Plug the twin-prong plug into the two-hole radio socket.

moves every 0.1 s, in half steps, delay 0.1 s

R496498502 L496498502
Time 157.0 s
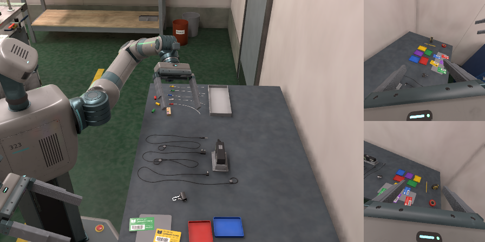C537 R441663371589545498508480402128e338693331 L503671497523553418413474459128e443675613

R496496502 L496496502
R496490502e500492500 L496488502e502490499
R497480499e500482500 L497478499e502480499
R497468499e500472500 L497468499e502468499
R496458500e500460500 L497458499e502458499
R496446502e502450499 L496446502e504452498
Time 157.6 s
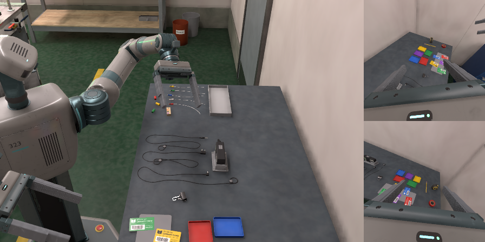C537 R442660371589545498508480402128e338689331 L503668497523553418413474459128e444671613

R496442502e502446499 L496440502e504448498
R496442502e502448499 L496442502e504450498
R496446502e502450499 L497446499e504448500
R496446500e500450500 L497448499e502450499
R497452499e500456500 L496452500e500452500
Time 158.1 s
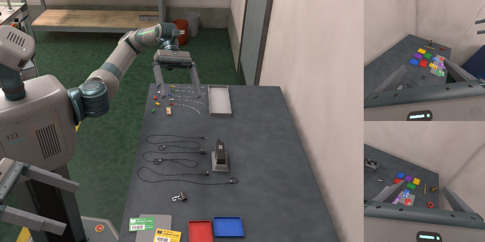C537 R441649371589545498508480402128e339678331 L503657497523553418413474459128e444660613

R496454500e498456501 L496452502e500454500
R496450502e498454501 L496448502e500452500
R496444502e498448501 L496444502e500446500
R496438502e500440500 L496438502e502440499
R496438502e500442500 L496440502e502440499
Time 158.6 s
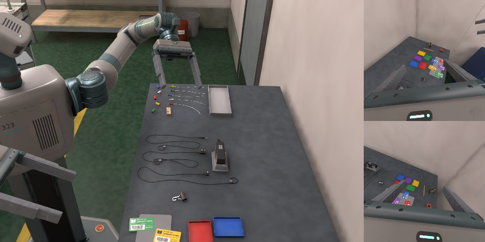C537 R441639371589545498508480402128e339668331 L503647497523553418413474459128e444650613

R496438502e500440500 L496438500e502440499
R497438499e500440500 L497438499e502438499
R497444499e500446500 L497442499e500442500
R496450500e500452500 L496448502e500450500
R496454502e500458500 L496454502e500456500
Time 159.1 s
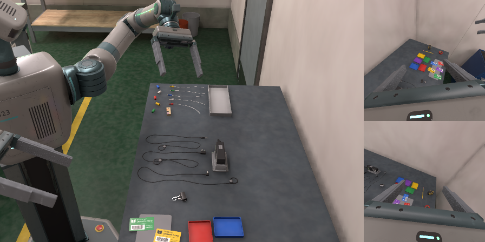C537 R442627371589545498508480402128e339657331 L503636496523553418413474459128e444639613

R496448502e500452500 L496450502e502452499
R496446502e500450500 L496448502e502448499
R496444502e500446500 L496442500e502444499
R496450502e498452501 L496448500e502448499
R496444500e500448500 L496442500e502444499
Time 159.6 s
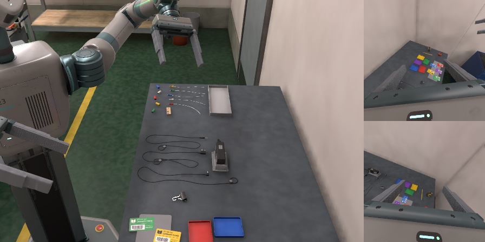C537 R442617371589545498508480402128e339647331 L503626497523553418413474459128e444629613

R496446500e498450501 L496446500e500446500
R496440500e500444500 L496440502e502442499
R496442502e500446500 L496442502e500444500
R496440502e500444500 L496440502e502442499
R496440502e500442500 L496440502e502440499
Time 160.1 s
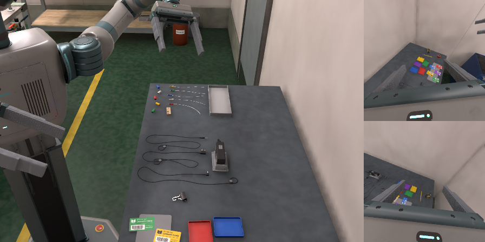C537 R442607371589545498508480402128e339636331 L503615497523553418413474459128e444618613

R496438502e498442501 L496438500e502440499
R496442500e498444501 L496442500e500440500
R496450500e494450500 L496450500e498444501
R496460500e496462500 L496460502e498454501
R496472502e498474501 L496472502e496468500
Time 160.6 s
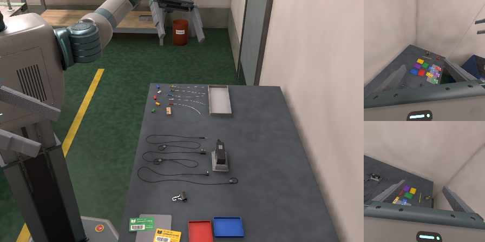C537 R442595371589545498508480402128e338625331 L503604497523553418413474459128e444607613

Le500484500
hold
hold
hold
hold
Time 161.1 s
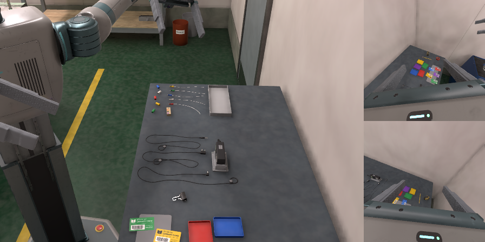C537 R442593371589545498508480402128e338623331 L503602497523553418413474459128e443605613

L496496500
hold
R496498500 L498510501504502498500
L504538500508504499500
L508574499517506499500
L514608498524510501500
L517628499529512501493
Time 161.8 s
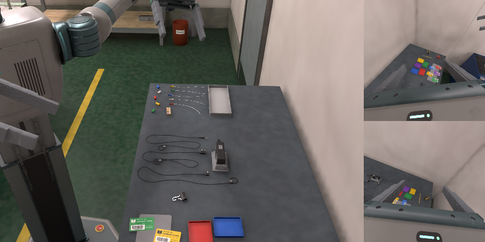C537 R442593371589545498508480402128e338623331 L504609496521557421412476459128e445604613

L520640502533514501500
L519644505535514501492e543480489
L519646505537514500500e554476484
L518646506537514500491e562474478
L518646508539514499500e573472472
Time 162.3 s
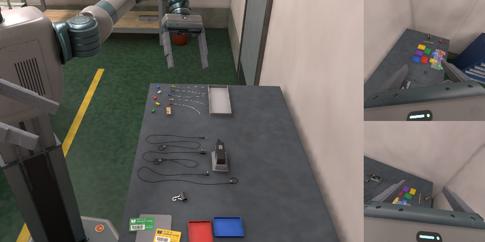C537 R442593371589545498508480402128e338623331 L509637496513573433408484464103e454601610

L519646509540514498490e581470466
L520644511541516500500e590476462
L519644514541516500490e597478453
L520642516543516499500e605490445
L518642518545516499489
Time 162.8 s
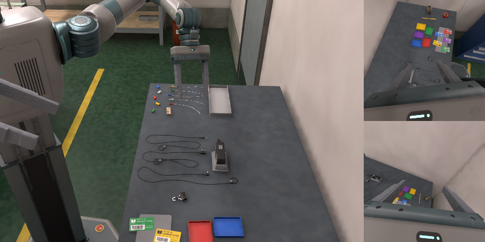C537 R442593371589545498508480402128e338623331 L513664498507587452405492470084e467597605

L519640520546518501500
L518638523548518500488
L519634525548520500500
L517628525548520500489
L516620528548520500500
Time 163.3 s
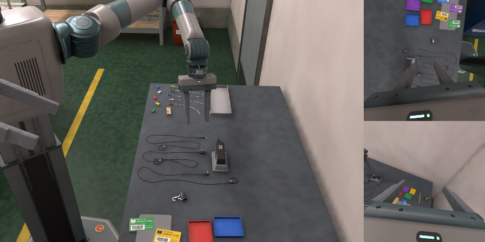C537 R442593371589545498508480402128e338623331 L518695502502599483402499483050e493599588

L514612529548518500489
L513606531547518498500
L513598531547518498489
L512594534547520498500
L510586535548520500500
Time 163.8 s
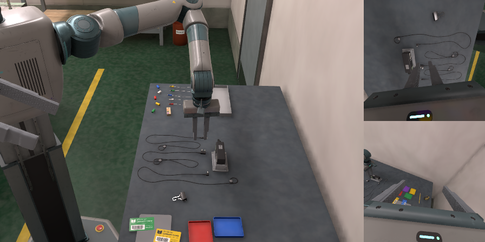C537 R442593371589545498508480402128e338623331 L521718508502599515400502496028e509611570

L511580537548520500500
L510568535546518501500
L508558534541516500500
L505548528532514500500e525548435
L503544527
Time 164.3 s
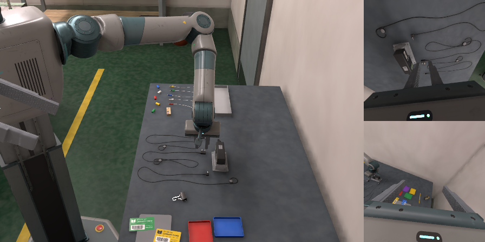C537 R442593371589545498508480402128e338623331 L524733515504590544400500509028e517625554

L500536522
L500522515504502498500
hold
hold
hold
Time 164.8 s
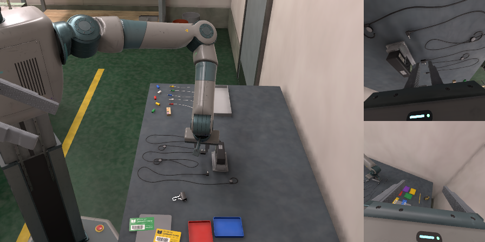C537 R442593371589545498508480402128e338623331 L524739518506587550401500512028e518627551

L498498501
hold
hold
L496496502
hold
hold
L496496502
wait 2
L500506506
L503516512
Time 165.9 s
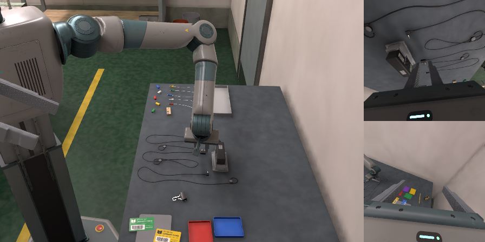C537 R442593371589545498508480402128e338623331 L524739519506587550401500512028e518627551

L506528519500498500500
L507534523
L506536524
L504536524
L500534522
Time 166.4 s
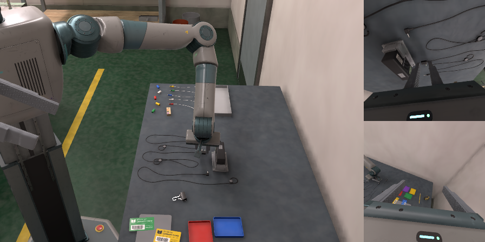C537 R442593371589545498508480402128e338623331 L526745522506586550401500511028e518629551

L501528519
L499522513
L499514509
L498508505
hold
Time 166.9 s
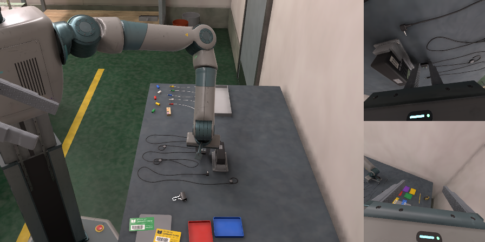C537 R442593371589545498508480402128e338623331 L526750526506586550401500511028e518630551

hold
hold
L498498501
L498500501
hold
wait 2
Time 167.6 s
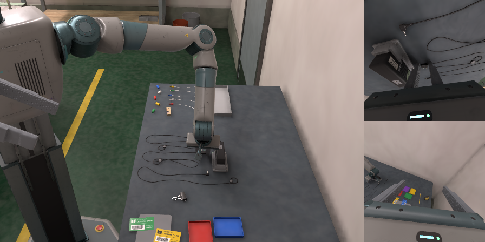C537 R442593371589545498508480402128e338623331 L526751526506587550401500511028e518630551

L498498501500500500472
hold
L499500503
hold
hold
L499500503499500498500
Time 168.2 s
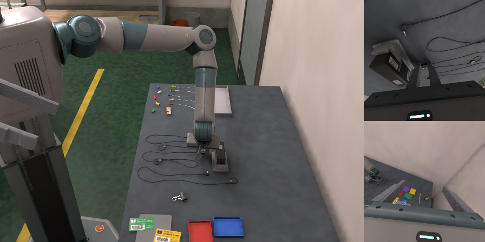C537 R442593371589545498508480402128e338623331 L526750526505586550401500511022e518631551

hold
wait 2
L499480503
L498464505497498499500
L496458502488492503500
L493462499476484506500
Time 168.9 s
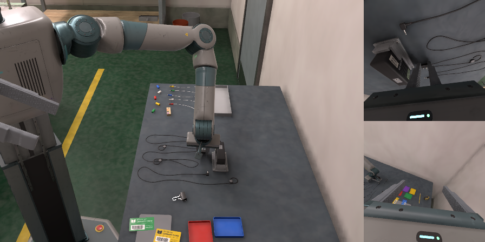C537 R442593371589545498508480402128e338623331 L526748526506587549401500511022e517628554

L491470495467476509500
L493474494463472509500
L494474492461472510500
L494476490461472510500
L494474490461472510500
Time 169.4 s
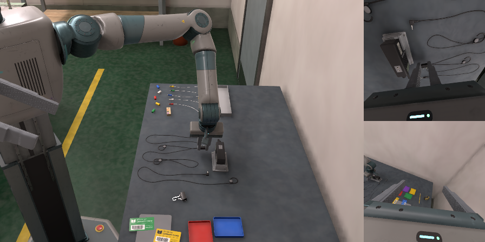C537 R442593371589545498508480402128e338623331 L525742525494596529400495495022e512617565

L495474489462470507500
L497472488462470507500
L499472487461472505500
L499472487458472504500
L501472487458472502500
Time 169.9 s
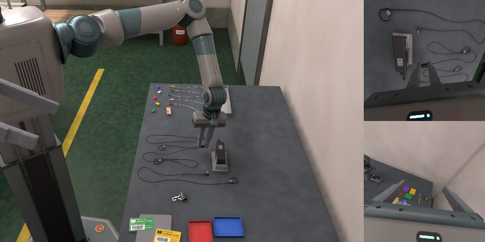C537 R442593371589545498508480402128e338623331 L525738522486599501403486478022e506608574

L501470487459472500500e465470541
L504470488460472497500e463474541
L505468487461472495500
L508468488462472492500
L510470487462470488500
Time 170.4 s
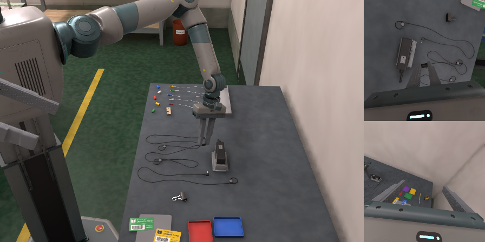C537 R442593371589545498508480402128e338623331 L526732520489595471409479465022e498602583

L513470490465468484500
L514470492469466483500
L515470494473466481500
L515472494476464480500
L515474494480462478500
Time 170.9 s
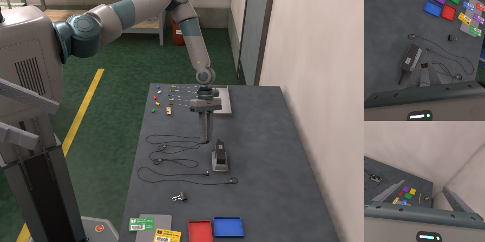C537 R442593371589545498508480402128e338623331 L529727518508587451416479450022e489600591

L515476494483460479500
L517476495485458480500
L518478497487456484500
L519480499489456485500
L517484499489454485500
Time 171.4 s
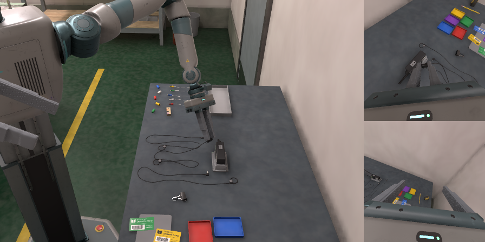C537 R442593371589545498508480402128e338623331 L533722517534578447431483430022e488598592

L517486499489454485500
L516488502491454484500
L517490504491454484500
L517492504493454483500
L517496504494456481500
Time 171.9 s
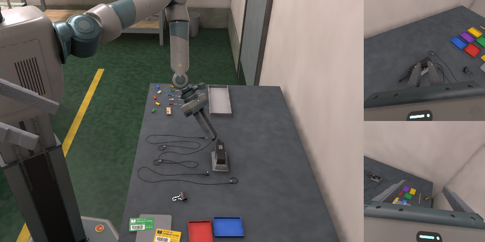C537 R442593371589545498508480402128e338623331 L536720516555571455451484414022e492599589

L519498503495456478500
L519502505499458477500
L518506506504460474500
L514510507511462474500
L510514509515464474500
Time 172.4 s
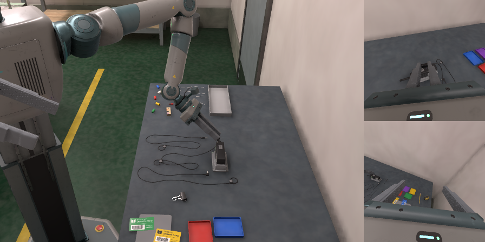C537 R442593371589545498508480402128e338623331 L541721517576560475479487403022e504611577

L506516510517468478500e555574414
L504520509516476482500e542568428
L501522508514482488500
L498518505
hold
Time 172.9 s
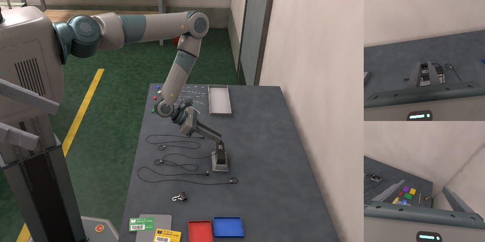C537 R442593371589545498508480402128e338623331 L543725519586551496495499400022e512624564

L498502501
hold
hold
hold
L499504498
L499508498502502499500
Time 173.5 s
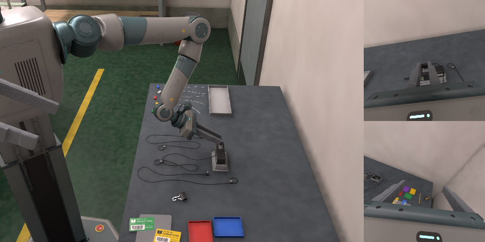C537 R442593371589545498508480402128e338623331 L543726519587550497497500400022e513625563

L499512498
L498510501
L498510501
L497510499
L497510499
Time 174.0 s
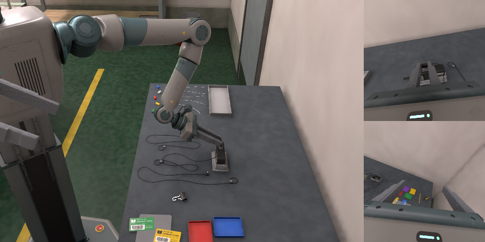C537 R442593371589545498508480402128e338623331 L543729519587550497496501400022e513626561

L497510499
hold
hold
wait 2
L497506499
L497510499499500503500
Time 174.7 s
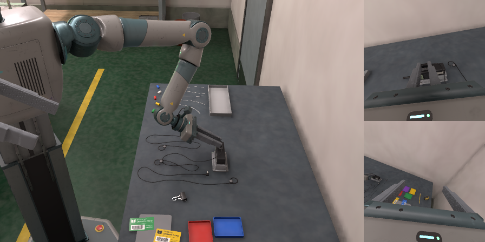C537 R442593371589545498508480402128e338623331 L543730519587549497496501400022e514628560

L497514499
L497520499500500504500
L497524499
L497524499500500506500
L497524499
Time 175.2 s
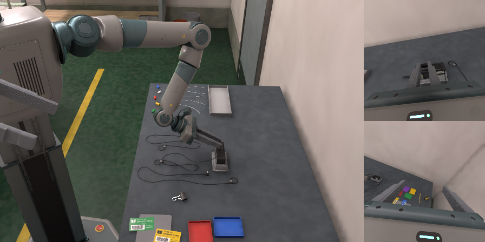C537 R441593371589545498508480402128e338623332 L543732519587549497496501400022e514630559

L497526499499500509500
L497522499
hold
L497512499500502506500
L497504499
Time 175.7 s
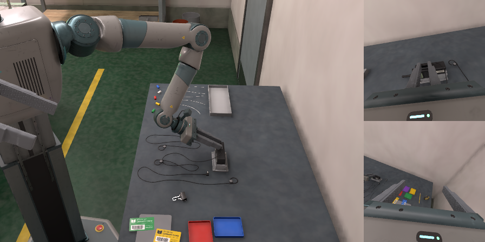C537 R441593371589545498508480402128e338623332 L543733519587549498497501400022e514630558

L497496499500502504500
L497492499
L497490499
hold
hold
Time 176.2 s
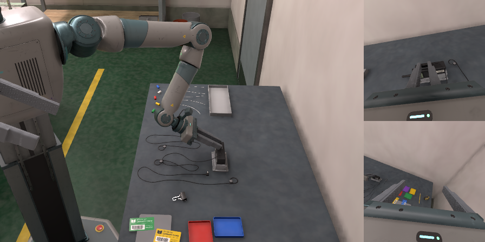C537 R442593371589545498508480402128e338623331 L543733519586551497496501400022e514628560

hold
hold
hold
L497494499500500496511
L495494498500500494515
L485490500
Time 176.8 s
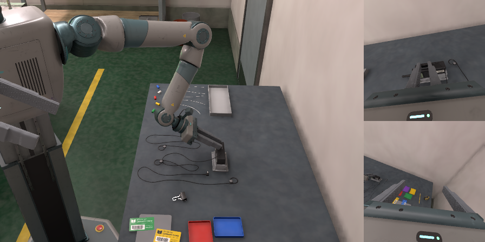C537 R441593371589545498508480402128e338623331 L543732518586551497496501400037e514629560

L472484501499500498508
L454464504
L439442504500500500506
L434430503
L439424504499500498504
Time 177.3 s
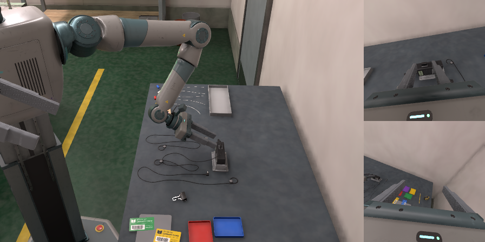C537 R442593371589545498508480402128e338623331 L535725519586550497496501400051e513627562

L450428504
L460436502
L475456502
hold
L494490500
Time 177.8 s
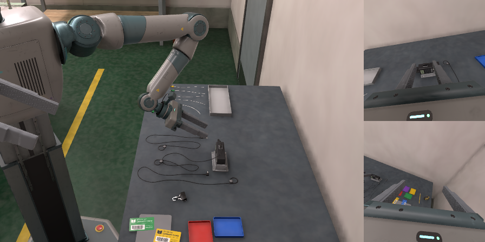C537 R442593371589545498508480402128e338623331 L528714519587550497496500400055e511622566

hold
hold
hold
hold
hold
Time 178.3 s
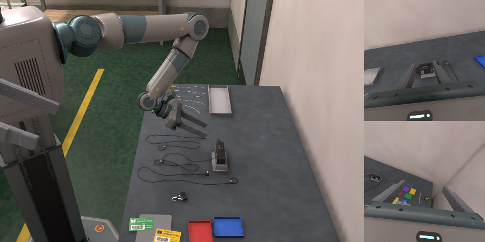C537 R442593371589545498508480402128e338623331 L527714519587550497496500400055e511623566

hold
hold
hold
hold
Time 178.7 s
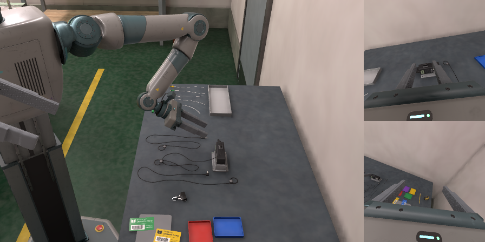C537 R442593371589545498508480402128e338623331 L527714519587550497496500400055e511623566

hold
hold
hold
hold
hold
hold
hold
hold
hold
hold
L496498500
done
